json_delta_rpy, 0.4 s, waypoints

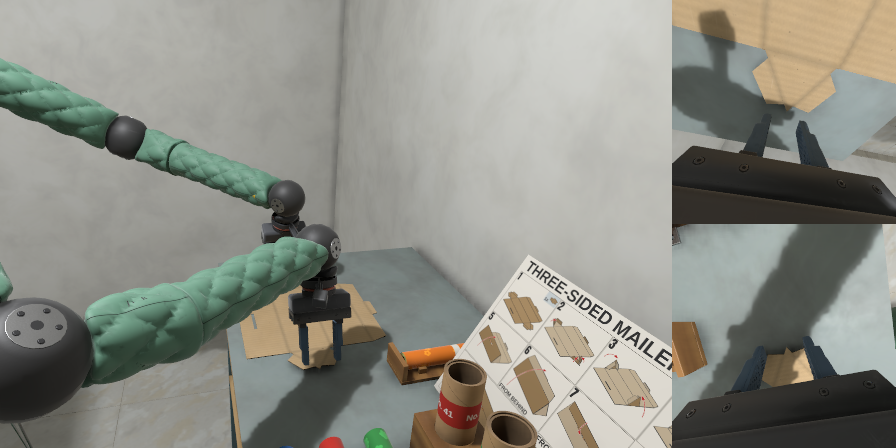R 825 -405 42, -4 -28 -96, -99 14 0, 52. L 882 -2 42, 4 28 -96, -99 14 0, 36. Base. Camera 517 -1076 602, 40 84 -37, 91 -42 5

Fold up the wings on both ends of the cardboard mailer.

{"right": {"position": {"x": 1.4, "y": 15.1, "z": -7.5}, "rotation": {"roll": 4.1, "pitch": -0.5, "yaw": -0.1}, "grip": 0.89}, "left": {"position": {"x": -2.3, "y": -13.7, "z": -7.6}, "rotation": {"roll": -4.0, "pitch": 1.0, "yaw": 0.0}, "grip": 0.87}, "base": {"forward": -0.1, "left": 0.0, "turn_left": 0.0}}
